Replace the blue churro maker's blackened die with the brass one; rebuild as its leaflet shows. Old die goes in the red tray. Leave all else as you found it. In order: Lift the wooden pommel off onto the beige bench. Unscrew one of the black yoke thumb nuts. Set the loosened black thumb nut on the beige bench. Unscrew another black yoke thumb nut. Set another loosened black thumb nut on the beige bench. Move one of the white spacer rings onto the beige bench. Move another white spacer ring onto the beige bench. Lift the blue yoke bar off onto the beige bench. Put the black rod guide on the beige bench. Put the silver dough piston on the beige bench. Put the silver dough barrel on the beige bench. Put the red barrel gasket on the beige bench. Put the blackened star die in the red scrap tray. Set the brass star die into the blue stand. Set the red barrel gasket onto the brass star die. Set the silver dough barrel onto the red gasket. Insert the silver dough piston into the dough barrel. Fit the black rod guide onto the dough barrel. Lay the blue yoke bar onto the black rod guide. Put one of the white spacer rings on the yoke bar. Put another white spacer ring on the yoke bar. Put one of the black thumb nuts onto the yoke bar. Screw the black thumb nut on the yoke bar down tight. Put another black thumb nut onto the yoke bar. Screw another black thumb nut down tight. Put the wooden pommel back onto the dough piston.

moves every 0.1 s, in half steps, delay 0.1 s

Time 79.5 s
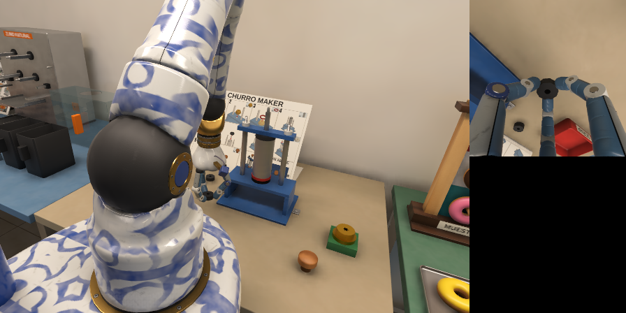C526 R487610416499600499400499506025t500479646i517510646m482511647e494473376

R500566500502504498500
R500538502t500505498i493497497m508496496
R502516500t500501500i499500500m501500500
Rt500499500i501501500m499500500
R502506502500502500500t500498500i501501500m499500500
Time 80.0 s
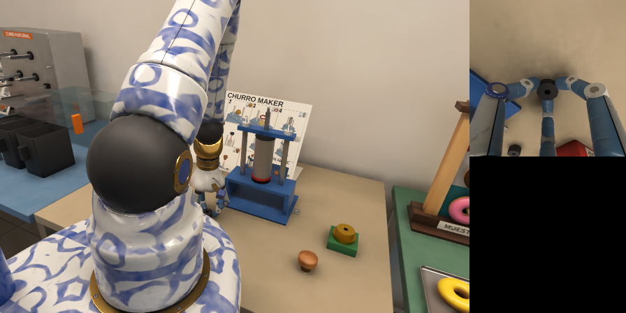C526 R487622415500600500400500509027t500479646i518511646m481511647e492483387

Rt500498500i502501500m498501500
R502502500t500497500i502501500m497501501
Rt500496500i503502500m496502501
Rt500496500m495502501
Rt500497500i502502500
